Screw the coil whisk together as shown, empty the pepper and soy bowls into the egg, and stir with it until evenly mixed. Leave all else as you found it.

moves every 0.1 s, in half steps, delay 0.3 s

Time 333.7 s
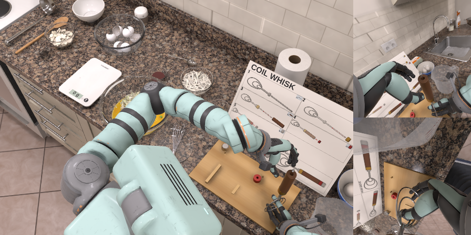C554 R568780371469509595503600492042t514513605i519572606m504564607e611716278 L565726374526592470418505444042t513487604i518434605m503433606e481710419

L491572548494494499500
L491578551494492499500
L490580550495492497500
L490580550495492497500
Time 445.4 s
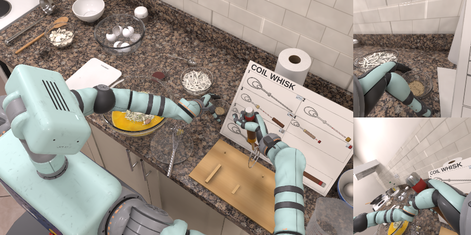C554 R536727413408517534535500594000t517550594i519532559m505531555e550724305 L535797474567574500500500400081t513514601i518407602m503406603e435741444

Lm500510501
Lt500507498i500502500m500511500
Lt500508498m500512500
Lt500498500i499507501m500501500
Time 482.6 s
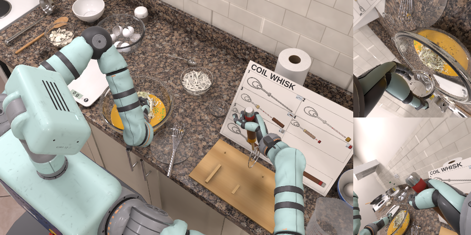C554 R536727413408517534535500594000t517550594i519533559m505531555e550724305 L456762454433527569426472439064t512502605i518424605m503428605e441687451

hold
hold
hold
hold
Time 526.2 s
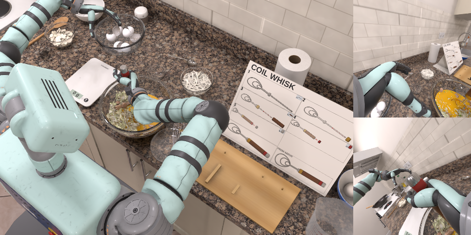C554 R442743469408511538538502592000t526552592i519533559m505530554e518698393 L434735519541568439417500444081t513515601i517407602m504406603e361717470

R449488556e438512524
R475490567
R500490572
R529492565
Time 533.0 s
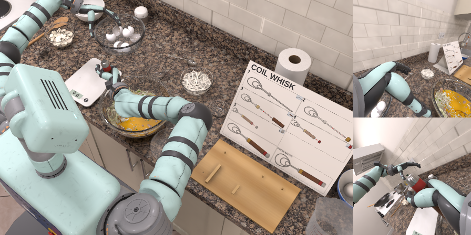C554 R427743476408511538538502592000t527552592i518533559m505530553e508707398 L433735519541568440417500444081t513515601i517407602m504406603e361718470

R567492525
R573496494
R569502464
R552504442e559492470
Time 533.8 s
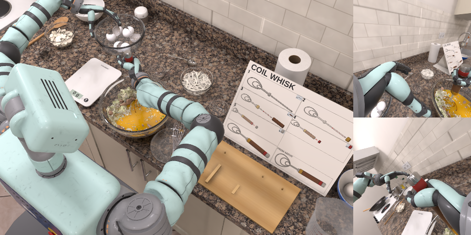C554 R444742486408511538539503592000t527552592i519533559m506529553e518713392 L433735519541568439417500444081t513515601i517407602m504406603e361717470

R442498469
R432498505
R437494537
R453494556
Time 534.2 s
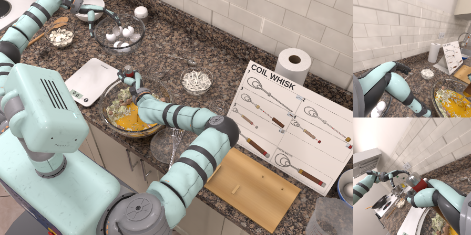C554 R445743470408511538539502592000t527552592i518533559m505530553e525708388 L433735519541568439417500444081t513515601i517407602m504406603e361717470

R473494566
R497488568
R521484563
R548486542
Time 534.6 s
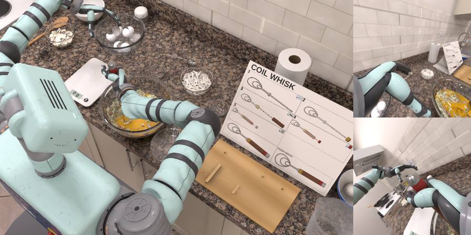C554 R432743477408511537538502593000t527552592i518533560m505530553e513709395 L433735519541568439417500444081t513515601i517407602m504406603e361717470

R570490515
R575494486
R571498462
R552500442
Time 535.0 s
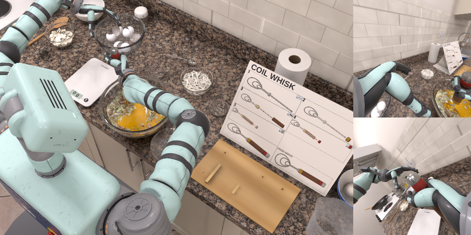C554 R435741490408511537538503593000t527552592i518533560m506529553e508715397 L433735519541568440417500444081t513515601i517407602m504406603e361717470

R532504429
R503504423e538472478
R476504430e515470495
R449502456
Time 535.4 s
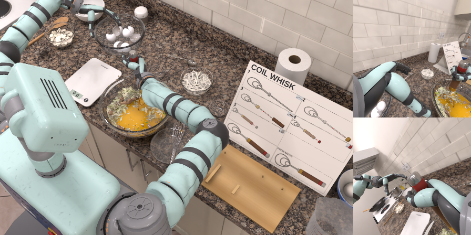C554 R450742484408511538539502592000t527552592i518533559m505530553e522715390 L433735519541568439417500444081t513515601i517407602m504406603e361717470

R431498488
R429498519
R436496539
R437492533
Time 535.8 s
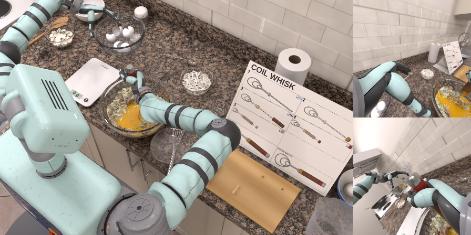C554 R446743471408510538538501592000t527552592i518533559m505530553e525710388 L433735519541568440417500444081t513515601i517407602m504406603e361718470

R436490514
R446486478
R465484445
R501488431e520474493
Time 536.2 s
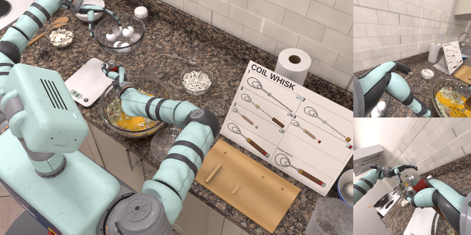C554 R431743478408511537537502593000t527552592i518533560m505530553e512710396 L433735519541568439417500444081t513515601i517407602m504406603e361718470

R534496434
R558502453
R570508476
R574508504
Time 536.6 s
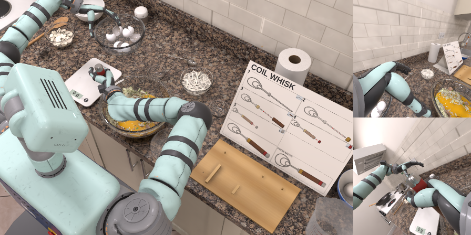C554 R424741470408512538538501592000t527552592i518533560m505530553e510705397 L433735519541568439417500444081t513515601i517407602m504406603e361718470

R566504529
R543500550
R514496559
R476496553
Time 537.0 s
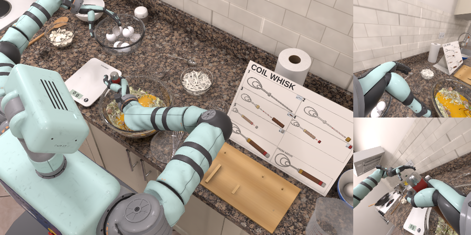C554 R438743465408511538538502592000t527552592i518533559m505530553e522707390 L433735519541568440417500444081t513515601i517407602m504406603e361718470

R443496538
R426494515e432488537
R425492493
R438486467
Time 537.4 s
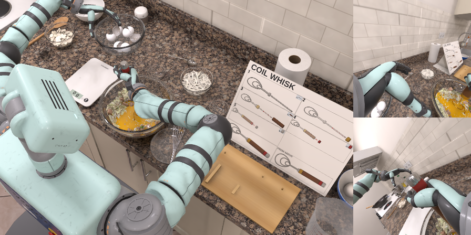C554 R442743475408511537538502593000t527552592i518533559m505530553e519711392 L433735519541568440417500444081t513515601i517407602m504406603e361718470

R459484444
R490486429
R521492429
R548500445
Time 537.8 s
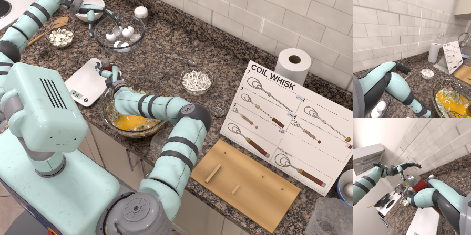C554 R426742477408511537538502593000t527552592i518533560m505530553e508707398 L433735519541568439417500444081t513515601i517407602m504406603e361717470

R566504467e558500469
R569506501e546504473
R562506529
R543502541
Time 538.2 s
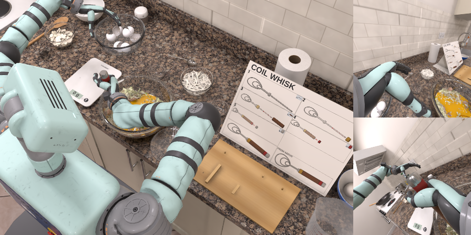C554 R427741465408511538538501592000t527552592i518533560m505530553e516704394 L433735519541568439417500444081t513515601i517407602m504406603e361717470

R526498538
R513496521
hold
R502496497
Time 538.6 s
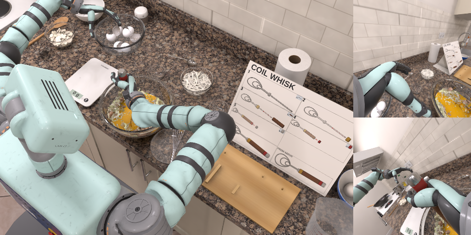C554 R441743467408511538538502592000t527552592i518533559m505530553e523706390 L433735519541568440417500444081t513515601i517407602m504406603e361718470

hold
hold
hold
hold
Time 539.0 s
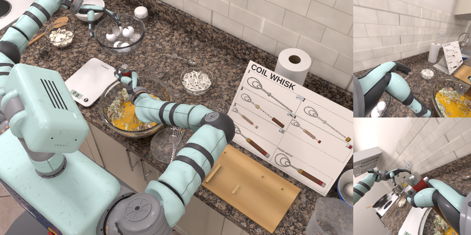C554 R443743472408511537538502593000t527552592i518533559m505530553e523707390 L433735519541568439417500444081t513515601i517407602m504406603e361718470

hold
hold
hold
hold
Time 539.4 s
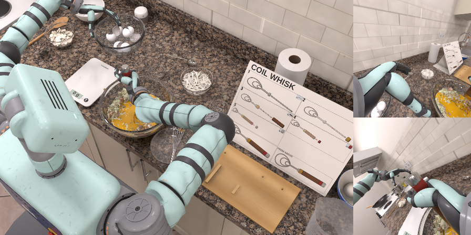C554 R444743472408511538538502592000t527552592i518533559m505530553e523707390 L433735519541568439417500444081t513515601i517407602m504406603e361718470

hold
hold
hold
hold
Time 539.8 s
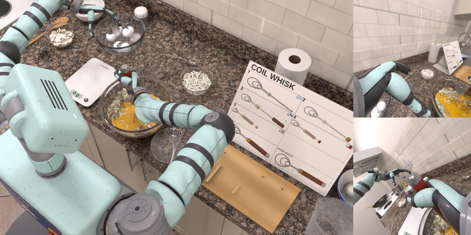C554 R443743472408511538538502592000t527552592i518533559m505530553e523707390 L433735519541568439417500444081t513515601i517407602m504406603e361718470

hold
hold
hold
hold
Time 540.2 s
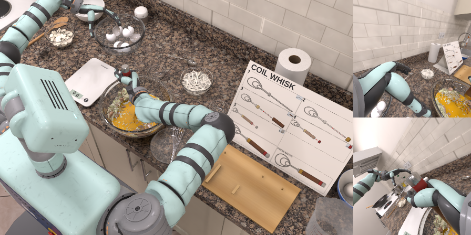C554 R444743472408511538538502592000t527552592i518533559m505530553e523707390 L433735519541568439417500444081t513515601i517407602m504406603e361718470

hold
hold
hold
hold
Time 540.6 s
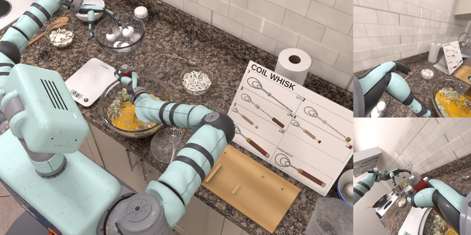C554 R444743472408511538538502592000t527552592i518533559m505530553e523707390 L433735519541568439417500444081t513515601i517407602m504406603e361718470

hold
hold
hold
hold
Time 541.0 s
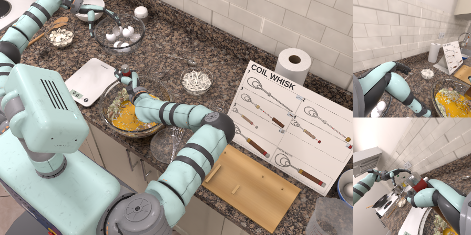C554 R444743472408511538538502592000t527552592i518533559m505530553e523707390 L433735519541568439417500444081t513515601i517407602m504406603e361718470

hold
hold
hold
hold
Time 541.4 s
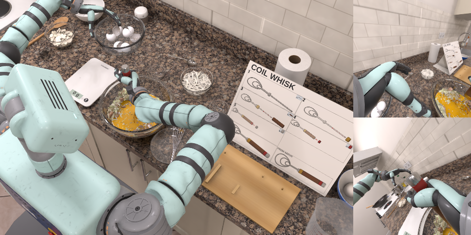C554 R444743472408511538538502592000t527552592i518533559m505530553e523707390 L433735519541568439417500444081t513515601i517407602m504406603e361718470

hold
hold
hold
hold
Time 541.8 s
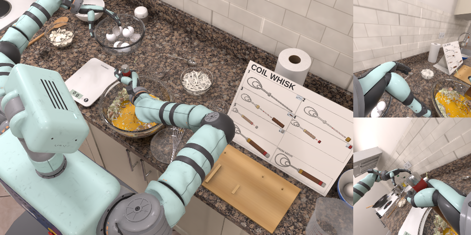C554 R444743472408511538538502592000t527552592i518533559m505530553e523707390 L433735519541568439417500444081t513515601i517407602m504406603e361718470

hold
hold
hold
hold
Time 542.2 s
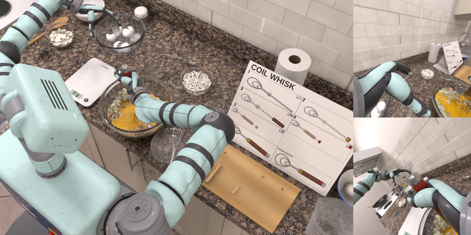C554 R444743472408511538538502592000t527552592i518533559m505530553e523707390 L433735519541568439417500444081t513515601i517407602m504406603e361718470

hold
hold
hold
hold
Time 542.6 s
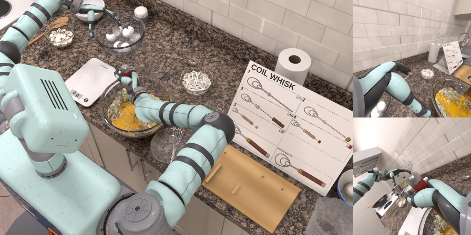C554 R444743472408511538538502592000t527552592i518533559m505530553e523707390 L433735519541568439417500444081t513515601i517407602m504406603e361718470

hold
hold
R481502496498490487500
R464506495497482477500
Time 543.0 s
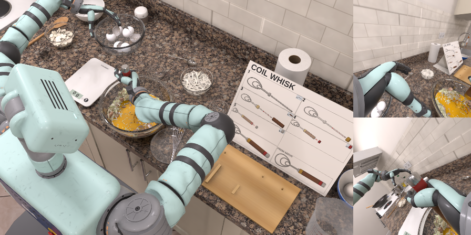C554 R444743472408511538538502592000t527552592i518533559m505530553e523707390 L433735519541568439417500444081t513515601i517407602m504406603e361718470

R459510495496478475500
R460512493495478474500
R464514491496478472500
R468516488497478473500
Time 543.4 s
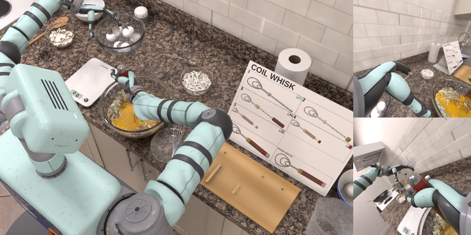C554 R439745471407519531532500595000t527552592i518533559m505530553e520704392 L433735519541568440417500444081t513515601i517407602m504406603e361718470

R469520486496478475500
R470522485495478474500
R472526481495478474500
R474528480496480472500
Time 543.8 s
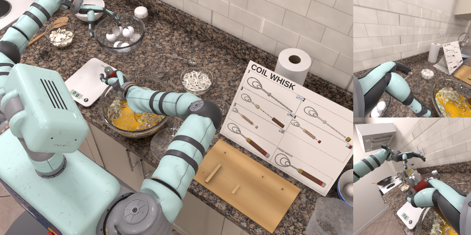C554 R431750470408537514515499599000t527552592i518533559m505530553e514700395 L433735519541568439417500444081t513515601i517407602m504406603e361718470

R475530479497480473500
R477532475496478475500
R483534474495478474500
R487536474496478472500
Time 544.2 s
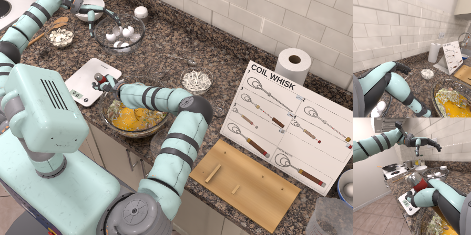C554 R425757466416555498499502600000t527552592i518533559m505530553e508699398 L433735519541568439417500444081t513515601i517407602m504406603e361718470

R490538473497478473500
R491538472496480475500
R492532477497484477500
R493524484498490483500
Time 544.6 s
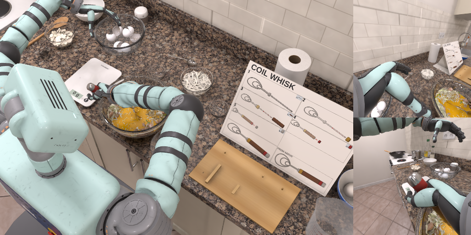C554 R421765461428567484485507599000t527552592i518533559m505530553e503701400 L433735519541568439417500444081t513515601i517407602m504406603e361718470

R494516490500494488500
R495512493502498489500
R496510495503500490500
R494508494504500493500e481502505
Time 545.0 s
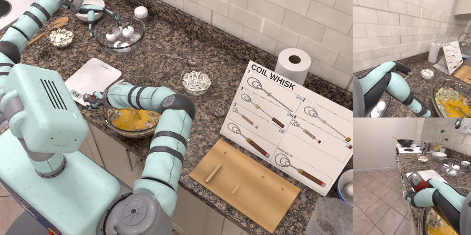C554 R419774456444579473472513595000t527552592i518533559m505530553e498702401 L433735519541568439417500444081t513515601i517407602m504406603e361718470

R496502495
hold
hold
hold
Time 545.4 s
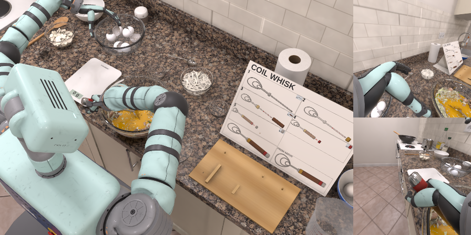C554 R418778456449582473472514595000t527552592i518533559m505530553e493701402 L433735519541568439417500444081t513515601i517407602m504406603e361717470

hold
hold
hold
R499498495
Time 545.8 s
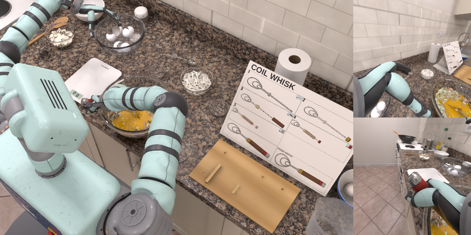C554 R418778456450582474472513595000t527552592i518533559m505530553e493701402 L433735519541568439417500444081t513515601i517407602m504406603e361717470

hold
R500496496499500497500
hold
hold
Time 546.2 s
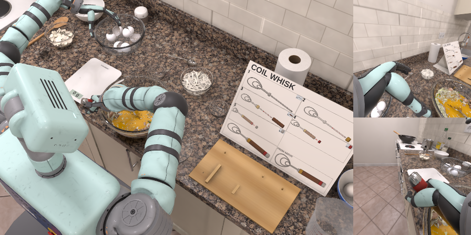C554 R418778456450582474472513595000t527552592i518533559m505530553e493701402 L433735519541568439417500444081t513515601i517407602m504406603e361717470

hold
hold
R500498496500500500500t500508494m500504501
Rt500503498i500499498m500502500
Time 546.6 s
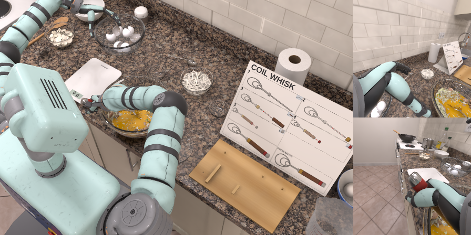C554 R418778456450582473472514595000t527552592i518533559m505530553e493700402 L433735519541568439417500444081t513515601i517407602m504406603e361717470

Rt500499500i500500499m500500499
Rt500499501i500501500m500500499
Rt500499500i500501500m500501499
R499498495t500499501i500501501m500502500
